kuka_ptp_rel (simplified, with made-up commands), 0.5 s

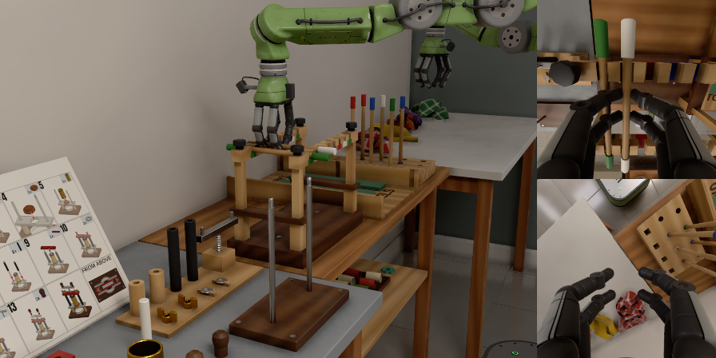R joints 21 -7 82 38 120 151 41, 504 -347 1038, 1 3 -100, 56 83 3, 33, tips 18 -25 146, 18 25 147, -18 24 146, -18 -25 147. L joints 35 63 14 13 145 110 -161, 597 558 1003, 0 0 -100, 0 -100 0, 6, tips 18 11 146, 18 -11 147, -18 -11 146, -18 11 146. Torso joints 785. Base. Camera -85 1771 1301, 48 -84 -26, -87 -49 -2

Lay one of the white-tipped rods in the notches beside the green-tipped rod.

R: PTP_REL {A1 0.00, A2 0.04, A3 -0.09, A4 0.04, A5 0.01, A6 -0.01, A7 0.01}
R: GRIP(32.9)
L: PTP_REL {A1 -0.04, A2 0.06, A3 -0.51, A4 0.14, A5 0.21, A6 -0.44, A7 0.26}
L: GRIP(0.0)
L: SET_thumb({thumb_x 0.0, thumb_y 14.8, thumb_z 6.8})
L: SET_index({index_x 0.0, index_y -18.9, index_z 9.8})
L: SET_middle({middle_x 0.0, middle_y -14.1, middle_z 7.0})
L: SET_ring({ring_x 0.0, ring_y 14.0, ring_z 7.0})
